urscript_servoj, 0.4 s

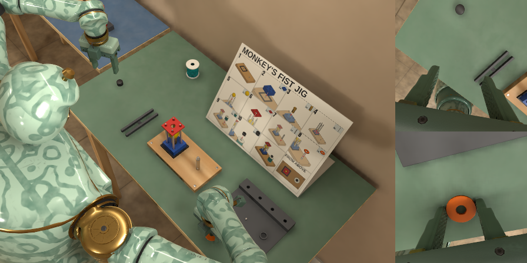R joints 102 69 -126 134 90 -79 91, 319 -295 12, 0 0 -100, -1 -100 0, 42. L joints 130 63 -118 122 -109 102 -128, 399 292 199, 0 0 -100, 48 -88 0, 62. Torso joints 332. Base. Camera -4 -572 1158, 39 41 -83, 73 -68 1
servoj([1.7808, 1.2127, -2.2039, 2.3308, 1.5784, -1.3705, 1.5851]) # right
rq_move(157) # right
servoj([2.2711, 1.1051, -2.0591, 2.1310, -1.8948, 1.7736, -2.2396]) # left
rq_move(110) # left
set_torso([0.332])
set_base([0.000, 0.000, 0.0000])

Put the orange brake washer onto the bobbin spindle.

servoj([1.7881, 1.2169, -2.2017, 2.3350, 1.5890, -1.3772, 1.5841]) # right
rq_move(180) # right
rq_move(109) # left
